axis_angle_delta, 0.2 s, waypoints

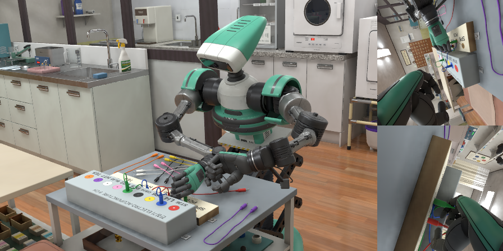R 645 101 56, 62 -69 -37, 76 65 8, 11, tips 18 28 107, 17 66 108, 6 43 76, -10 40 66, -21 39 59. L 733 341 176, 80 -38 -46, 43 90 0, 9, tips 18 -30 106, 18 -64 108, 7 -44 74, -10 -40 66, -21 -40 59. Base. Camera 1573 1043 676, -71 -64 -28, -66 75 -5

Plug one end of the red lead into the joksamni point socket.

right position: -0.5 0.5 4.3; rotation: -0.14 0.18 0.97 2.6; gripper: 1.2; thumb: 0.0 0.0 0.0; index: 0.0 0.0 0.0; middle: 0.0 0.0 -0.2; ring: 0.0 0.0 0.0; little: 0.0 0.0 0.0
left position: -3.1 -1.1 -0.1; rotation: 0.44 0.88 -0.16 8.7; thumb: 0.0 0.0 0.0; index: 0.0 0.0 0.0; middle: 0.0 0.0 0.0; ring: 0.0 0.0 0.0; little: 0.0 0.0 0.0
base: 0.0 0.0 0.0
